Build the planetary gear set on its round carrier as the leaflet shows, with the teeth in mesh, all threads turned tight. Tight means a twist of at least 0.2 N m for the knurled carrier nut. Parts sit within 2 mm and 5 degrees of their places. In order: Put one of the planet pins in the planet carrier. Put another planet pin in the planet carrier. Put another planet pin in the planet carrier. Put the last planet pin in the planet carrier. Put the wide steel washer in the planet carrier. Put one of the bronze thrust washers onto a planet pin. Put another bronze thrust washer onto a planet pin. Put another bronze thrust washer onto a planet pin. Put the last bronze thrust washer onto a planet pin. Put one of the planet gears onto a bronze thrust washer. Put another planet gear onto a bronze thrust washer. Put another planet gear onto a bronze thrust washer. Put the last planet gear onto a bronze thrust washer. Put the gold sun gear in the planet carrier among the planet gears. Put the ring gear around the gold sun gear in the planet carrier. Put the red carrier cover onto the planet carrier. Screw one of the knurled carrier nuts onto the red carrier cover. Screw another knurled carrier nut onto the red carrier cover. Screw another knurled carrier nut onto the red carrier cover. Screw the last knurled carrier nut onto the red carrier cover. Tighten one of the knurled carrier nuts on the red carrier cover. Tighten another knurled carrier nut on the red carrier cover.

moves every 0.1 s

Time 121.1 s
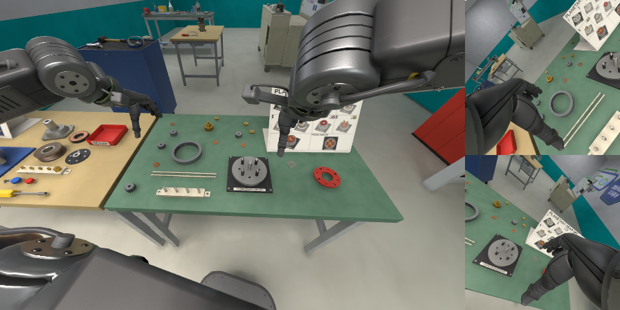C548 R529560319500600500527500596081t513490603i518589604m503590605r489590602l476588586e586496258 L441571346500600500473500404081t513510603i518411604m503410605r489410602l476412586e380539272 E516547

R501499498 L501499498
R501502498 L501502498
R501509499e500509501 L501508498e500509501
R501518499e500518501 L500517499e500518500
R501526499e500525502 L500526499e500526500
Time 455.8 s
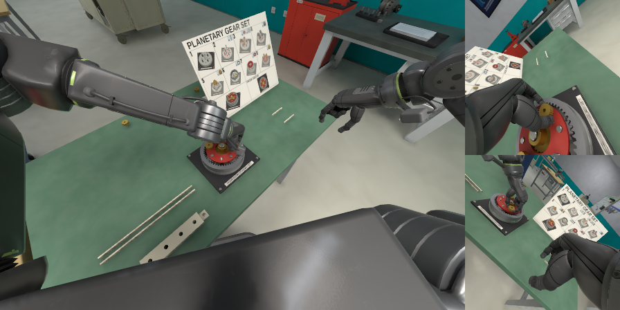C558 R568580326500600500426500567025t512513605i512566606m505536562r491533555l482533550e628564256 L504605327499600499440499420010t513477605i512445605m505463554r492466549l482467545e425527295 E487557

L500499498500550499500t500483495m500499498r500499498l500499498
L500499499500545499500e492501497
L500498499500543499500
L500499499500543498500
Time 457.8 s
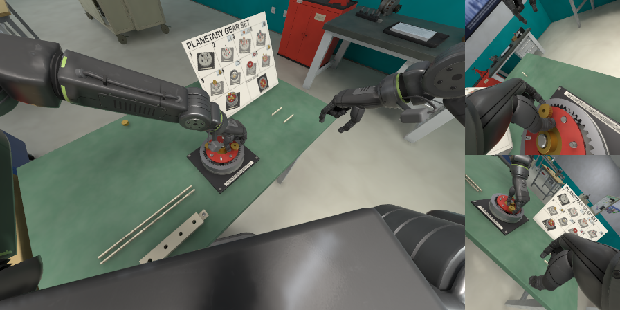C558 R568580327499600500426499567025t512513605i512566606m505536562r491533555l482533550e628564257 L503606326499600499415498447018t514482605i513441605m505462553r491464547l482465543e421526294 E487557

L499499499501453499500m500500505r500501503l500502504
L499498501502447499500t499499500m500500505r500502506l500501503
L500498501502442499500m500500505r500501504e526507512
L501498500501440500500i500502500m500501505r500501505l501501504e540498512
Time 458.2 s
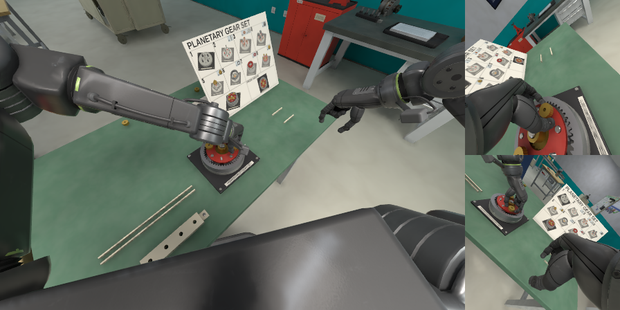C558 R568580326500600500426500567025t512513605i512566606m505536562r491533555l482533550e628564257 L504605327500600499464499407017t513481605i513440605m505463559r491466552l481466546e424530297 E488557

L501499499501440500500t500494500i500505500e553485508
L499499499501441501500i500505500e556486506
L498499499501455501500t500494500i500506500m500500501
L498499499501474501500t500497499i500503499
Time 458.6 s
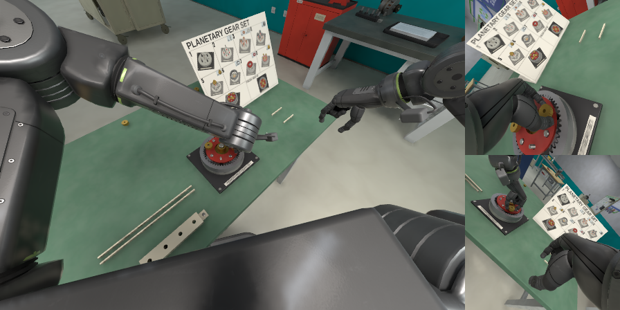C558 R568580327500600500426499567025t512513605i512566606m505536562r491533555l482533550e627564257 L503605327501600500526500403012t512479605i513444606m505464562r491467555l482468550e440526299 E487557

Lt502491498i501508498m500500499r500500499l500500499
Lt503485496i502513496m500500497r500500497l500500498
Lt503483495i502515495l501500498
Lt503482495i502515495m500500497l501499498
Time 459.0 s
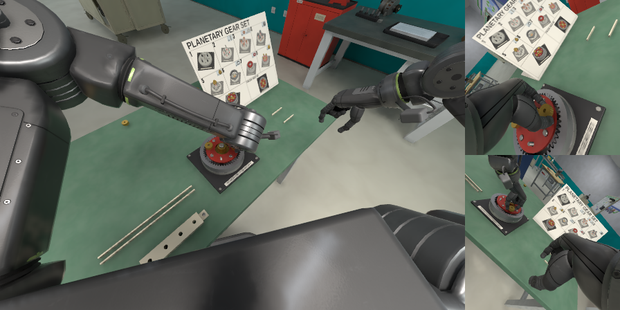C558 R568580326500600500426500567025t512513605i512566606m505536562r491533555l482533550e628564257 L503605327500600500530500405011t512478605i513445605m505464559r491467553l482468548e443527299 E487557

L500499499500514500500t502483495m500500497r500500498l501499498
L500499499500534500500r500500498e477494495
L500499499500550500500m500500497r500500498l500500498
L499499499500557500500
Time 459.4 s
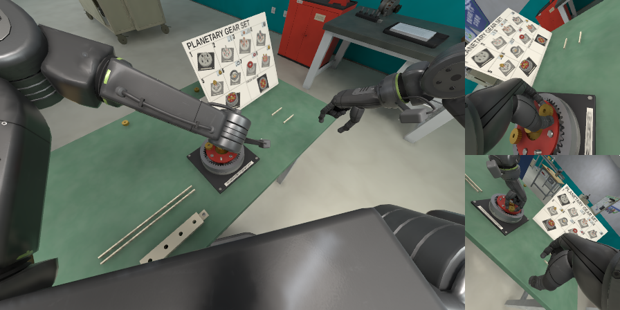C558 R568581327500600500426499567025t512513605i512566606m505536562r491533555l482533550e628564257 L504606327500600500490500401011t513478605i513445605m505464556r492467551l482467546e436526298 E487557

L500499499500559500500m500500497r500500498l500500498
L500499498500559500500
L500499498500555499500
L499499498499549499500m500499499r500499498l500499499
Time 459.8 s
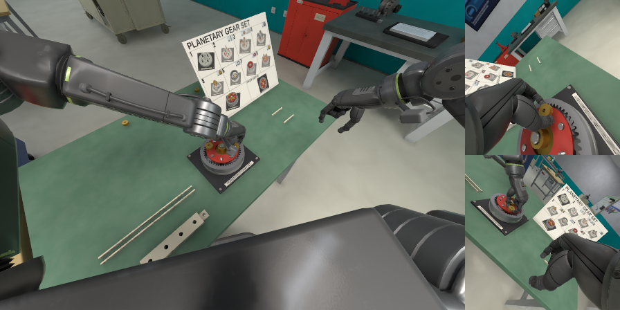C558 R568581326500600500426499567025t512513605i512566606m505536562r491533555l482533550e628564256 L504606326498600499429498430010t513477605i513444605m505464554r492467549l482467544e424525295 E487557

L500498499500544499500e491502497
L501498499500543498500e478535504
L500499499500544498500
L499499499500547498500
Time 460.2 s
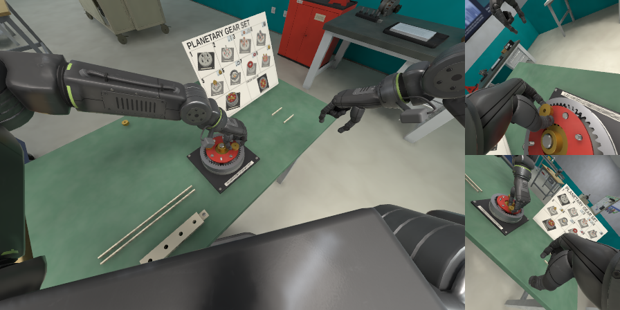C558 R568580326500600500426499567025t512513605i512566606m505536562r491533555l482533550e628564256 L504605327499600500403499476011t514477605i513445605m505463553r492466548l482466543e418533295 E487557

L500499498500551499500
L500499498500556499500
Re500498501 L500499498499559499500e529534515
L500499498499554499500
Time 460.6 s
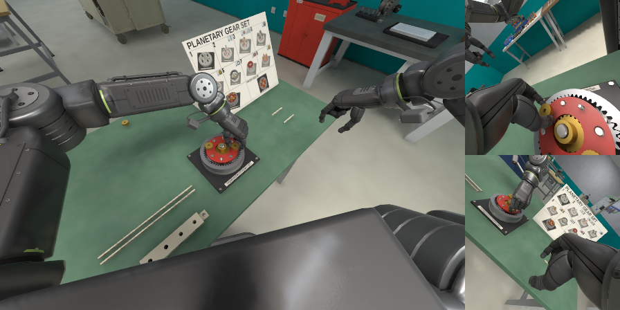C558 R568580326500600500426499567025t512513605i512566606m505536562r491533555l482533550e628564256 L504606327500600500409500541011t514477605i513445605m505463553r492466548l482466543e420551299 E487557

L500498498500536499500
L500499498500511500500t499489497i501510497r500499500
L499499498501481501500t499497500i500502500r500499500e487491495
L499499498501459501500t499500500i500499500r500501500
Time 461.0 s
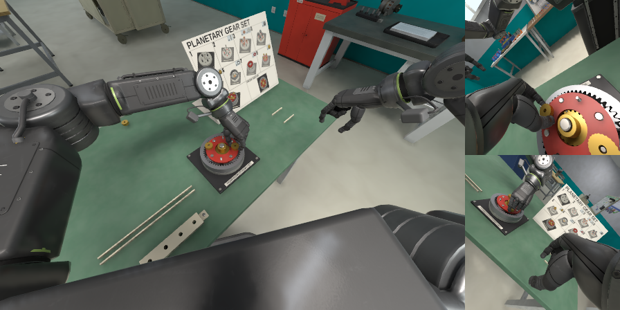C558 R568580326500600500426500567025t512513605i512566606m505536562r491533555l482533550e628563256 L504605326500600500412500547013t513479605i513445605m505463553r492465548l482466543e424552300 E487557

L499499498500446501500t500501500i500498500r500501500e473467487
L499499499500443500500t501501500i500498500
L499499499500447499500t501502500i500497500
L501499499501451499500e519427487
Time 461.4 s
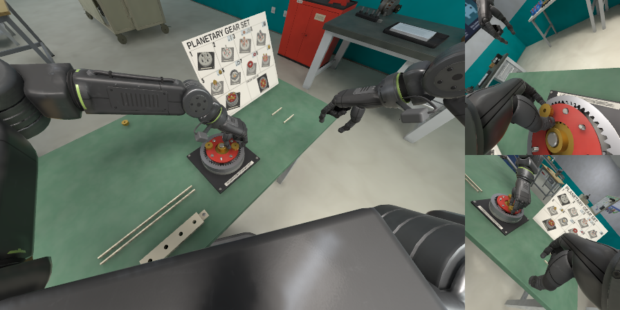C558 R568580326500600500426500567025t512513605i512566606m505536562r491533555l482533550e628563256 L504605327499600500402499482016t514481605i513442605m505463553r492466548l482466543e417539296 E487557

L500499499501456499500i500499500e536422486
L498499497500461500500e530447490
L498499497499464499500e506490498
L498499499500462499500m500501503r500500502l500500501
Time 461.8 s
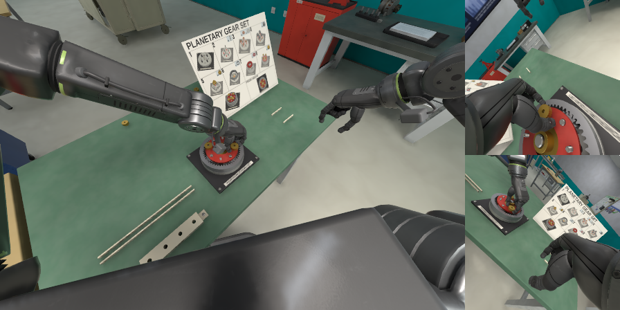C558 R568581327499600500426499567025t512513605i512566606m505536562r491533555l482533550e627563257 L503606326499600499421498439017t513482605i513441605m505463553r492466548l482466543e425520293 E487557

L498499501501454499500t500499499m500501506r500499504l500501503
L499498501501447500500i500499500m500501506r500500504l500501502
L501498500501442500500m500500505r500501503l501502503e529509513
L501498499501441500500t499495500i500504500m500500504r500501504l501501504
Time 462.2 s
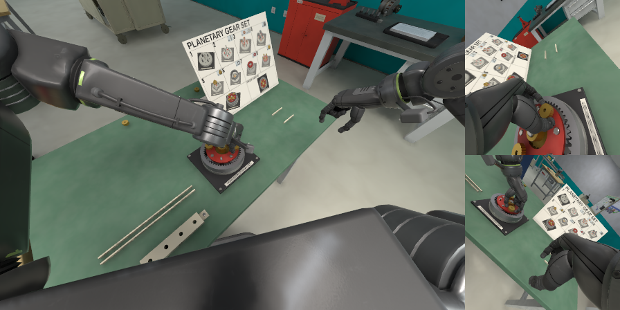C558 R568581326500600500426499567025t512513605i512566606m505536562r491533555l482533550e628563256 L504605327500600499473499404016t513481604i513440605m505464560r492467552l482467547e428526296 E487557

L500499499501441500500t499496500i500505500e549497509
L498500499501447501500t499496500i500505500e545502508
L499499498501464501500t500501500i500504500
Lt502494499i501505499
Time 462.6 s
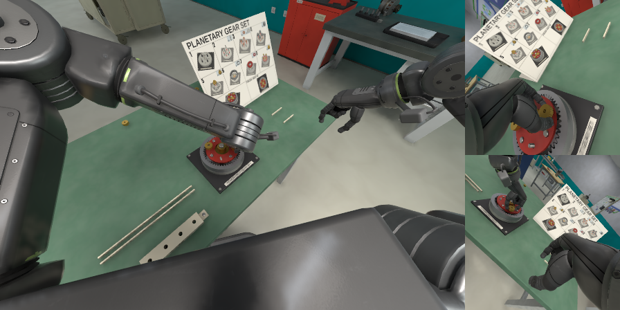C558 R568581327500600500426500567025t512513605i512566606m505536562r491533555l482533550e628563257 L503605327501600500528500404013t511480605i513444606m505464562r492467555l482468549e441527299 E487557

Lt503488497i501511497m500500498r500499498l500499499
L499500498500499501500t503484496i502514495m500500497r500500497l500500498
Lt502490498i501509497l501500498
Lt501494499i501506498m500500497r500500498l501500498
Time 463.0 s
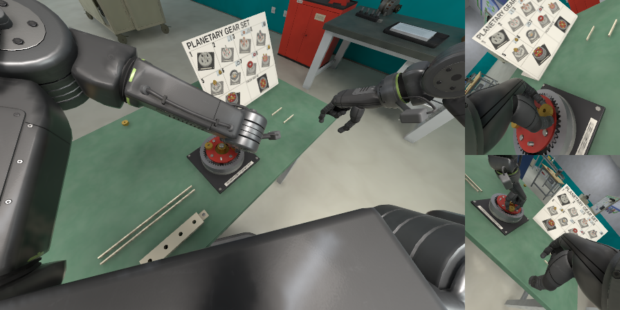C558 R568581326500600500426499567025t512513605i512566606m505536562r491533555l482533550e628563256 L504605327500600500530500405011t513478604i513444605m505464559r492467552l483467548e443527300 E487557

L499499499500506500500m500500497r500500498l500500498
L499499499500524500500i500507498r500500498l500500498e484492495
L499499499500542500500m500500498r500500498
L499499499500554500500t500493498m500499498r500499498l500499499e460495491
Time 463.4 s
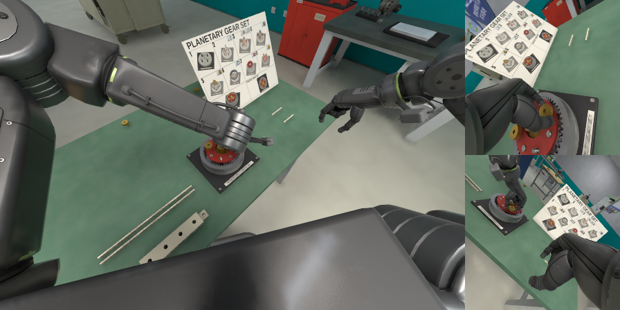C558 R568580326499600500426499567025t512513605i512566606m505536562r491533555l482533550e628563257 L504605327499600500499500400011t514478605i512444605m506464556r492467550l482467546e438525298 E487557

L499499499500558499500t499491498i501508498l500499499
L499500498500560499500t499490497i501510497m500499498l500499499e454514492
L499500498500558499500t499488497i502512497r500499498l500499499e462513492
L499500498500554499500t499487496i502513496m500499498l500499499
